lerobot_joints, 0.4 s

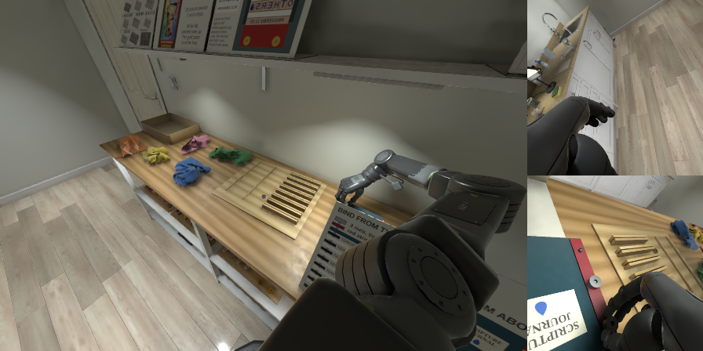R joints 109 107 -127 63 132 -76 -104, 185 -665 66, 0 0 -100, 66 75 0, 14, tips 15 32 124, 24 60 126, 6 62 125, -10 41 66, -21 39 59. L joints 98 94 -59 141 83 -105 70, 276 380 344, 0 0 -100, -87 -50 0, 96, tips 15 12 123, 21 -106 124, 4 -106 125, -13 -107 122, -28 -104 102. Torso joints 377. Base. Head -43 39. Camera 53 -60 621, 57 -53 -62, -68 -73 0
{"right_j1.pos": 109.1, "right_j2.pos": 107.4, "right_j3.pos": -127.0, "right_j4.pos": 62.6, "right_j5.pos": 131.7, "right_j6.pos": -76.3, "right_j7.pos": -103.8, "right_grip.pos": 15, "right_thumb_x.pos": 14.7, "right_thumb_y.pos": 31.8, "right_thumb_z.pos": 124.1, "right_index_x.pos": 24.1, "right_index_y.pos": 59.7, "right_index_z.pos": 125.7, "right_middle_x.pos": 5.9, "right_middle_y.pos": 62.0, "right_middle_z.pos": 125.5, "right_ring_x.pos": -10.2, "right_ring_y.pos": 40.6, "right_ring_z.pos": 65.9, "right_little_x.pos": -21.2, "right_little_y.pos": 38.9, "right_little_z.pos": 59.5, "left_j1.pos": 98.3, "left_j2.pos": 94.1, "left_j3.pos": -59.4, "left_j4.pos": 141.1, "left_j5.pos": 83.3, "left_j6.pos": -105.0, "left_j7.pos": 70.5, "left_grip.pos": 100, "left_thumb_x.pos": 15.1, "left_thumb_y.pos": 12.0, "left_thumb_z.pos": 123.1, "left_index_x.pos": 21.1, "left_index_y.pos": -105.7, "left_index_z.pos": 124.2, "left_middle_x.pos": 4.0, "left_middle_y.pos": -106.2, "left_middle_z.pos": 125.3, "left_ring_x.pos": -12.5, "left_ring_y.pos": -106.9, "left_ring_z.pos": 121.5, "left_little_x.pos": -28.1, "left_little_y.pos": -104.4, "left_little_z.pos": 102.2, "t1.pos": 377.2, "forward.pos": 0.0, "left.pos": 0.0, "turn_left.pos": 0.0, "pan.pos": -43.2, "tilt.pos": 38.5}

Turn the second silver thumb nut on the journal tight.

{"right_j1.pos": 98.3, "right_j2.pos": 119.8, "right_j3.pos": -117.4, "right_j4.pos": 83.5, "right_j5.pos": 123.2, "right_j6.pos": -46.9, "right_j7.pos": -64.1, "right_grip.pos": 0, "right_thumb_x.pos": 16.8, "right_thumb_y.pos": 42.1, "right_thumb_z.pos": 121.7, "right_index_x.pos": 22.9, "right_index_y.pos": 54.5, "right_index_z.pos": 124.1, "right_middle_x.pos": 5.9, "right_middle_y.pos": 58.2, "right_middle_z.pos": 123.3, "right_ring_x.pos": -10.2, "right_ring_y.pos": 40.5, "right_ring_z.pos": 61.6, "right_little_x.pos": -20.3, "right_little_y.pos": 40.0, "right_little_z.pos": 55.4, "left_j1.pos": 98.2, "left_j2.pos": 94.0, "left_j3.pos": -59.5, "left_j4.pos": 141.0, "left_j5.pos": 83.1, "left_j6.pos": -105.0, "left_j7.pos": 70.5, "left_grip.pos": 100, "left_thumb_x.pos": 15.1, "left_thumb_y.pos": 12.0, "left_thumb_z.pos": 123.1, "left_index_x.pos": 21.1, "left_index_y.pos": -105.6, "left_index_z.pos": 124.2, "left_middle_x.pos": 4.0, "left_middle_y.pos": -106.2, "left_middle_z.pos": 125.3, "left_ring_x.pos": -12.5, "left_ring_y.pos": -106.9, "left_ring_z.pos": 121.5, "left_little_x.pos": -28.1, "left_little_y.pos": -104.4, "left_little_z.pos": 102.2, "t1.pos": 377.2, "forward.pos": -0.1, "left.pos": 0.0, "turn_left.pos": 0.0, "pan.pos": -43.0, "tilt.pos": 38.5}
